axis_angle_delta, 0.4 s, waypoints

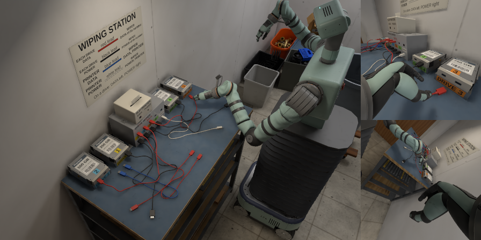R 420 -306 232, 16 -7 -98, 42 91 0, 19, tips 12 17 104, 12 61 105, 6 36 62. L 573 164 53, 68 -30 -67, -42 -91 -1, 17, tips 13 -19 105, 13 -59 105, 5 -36 62. Base. Camera -20 1256 1132, 38 -59 -71, -84 -54 0

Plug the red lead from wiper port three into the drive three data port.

right position: 0.0 0.0 0.0; gripper: 1.9; thumb: 0.0 0.0 0.0; index: 0.0 0.0 0.0; middle: 0.0 0.0 0.0
left position: 4.3 -2.0 -2.5; rotation: -0.44 -0.86 -0.26 3.1; gripper: 1.6; thumb: 0.0 0.0 0.0; index: 0.0 -0.1 0.0; middle: 0.0 0.0 0.0
base: 0.0 0.0 0.0
